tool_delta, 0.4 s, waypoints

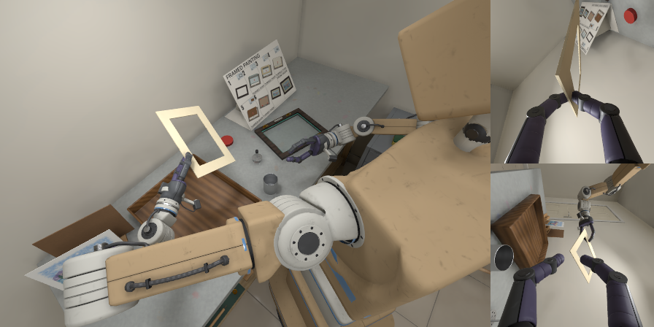R 113 653 545, -90 -8 -43, 7 -100 3, 24, tips 0 -21 146, 0 20 146. L -214 534 454, 18 -7 98, -61 77 17, 0, tips 0 5 145, 0 -7 146. Base. Camera 872, -6 78 62, 100 7 0

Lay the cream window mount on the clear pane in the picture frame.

R500500500500500500501t500500500i500500500 L590490498513537458501t500474483i500541468 B500500500
